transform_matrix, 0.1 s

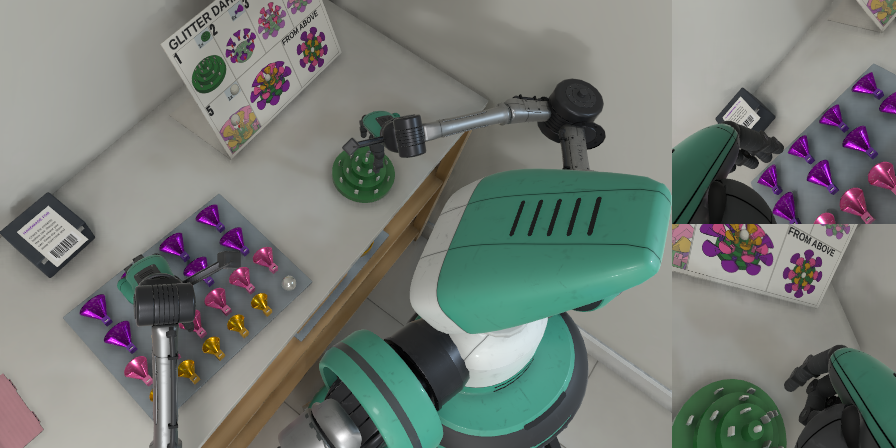R 489 -146 908, 0 -1 -100, 94 -35 0, 53, tips 15 1 124, 15 93 125, 6 44 74, -10 40 66, -21 39 60. L 391 361 1032, -9 0 -100, -100 0 9, 96, tips 15 12 123, 21 -106 124, 4 -106 125, -13 -107 122, -28 -104 102. Camera 27 384 1938, 31 -32 -89, -59 -80 8
right matrix: 0.349 0.937 -0.001 0.489 0.937 -0.349 -0.005 -0.146 -0.005 0.000 -1.000 0.908; gripper: 0.053; thumb: 0.015 0.001 0.124; index: 0.015 0.093 0.125; middle: 0.006 0.044 0.074; ring: -0.010 0.040 0.066; little: -0.021 0.039 0.060
left matrix: 0.001 -0.996 -0.090 0.391 -1.000 -0.001 -0.004 0.361 0.004 0.090 -0.996 1.032; gripper: 0.096; thumb: 0.015 0.012 0.123; index: 0.021 -0.106 0.124; middle: 0.004 -0.106 0.125; ring: -0.013 -0.107 0.122; little: -0.028 -0.104 0.102

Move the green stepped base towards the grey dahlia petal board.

right matrix: 0.357 0.934 -0.002 0.490 0.934 -0.357 -0.005 -0.146 -0.005 0.000 -1.000 0.906; thumb: 0.015 0.000 0.124
left matrix: 0.001 -0.996 -0.091 0.391 -1.000 -0.001 -0.004 0.360 0.004 0.091 -0.996 1.032
